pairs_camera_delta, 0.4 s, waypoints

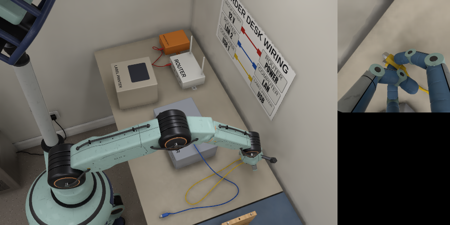R 369 208 1375, 27 37 89, -78 62 -3, 18, tips 0 28 102, 11 3 136, -10 3 136. Base. Camera 1308, 1 -56 -83

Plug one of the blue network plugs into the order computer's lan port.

position x=-99 y=-50 z=-105 rotation rx=-13.8 ry=-16.4 rz=-10.0 grip=-15 thumb thumb_x=+0 thumb_y=+0 thumb_z=+0 index index_x=-12 index_y=-1 index_z=-7 middle middle_x=+11 middle_y=-1 middle_z=-6 | base forward=+0 left=+0 turn_left=+0.0
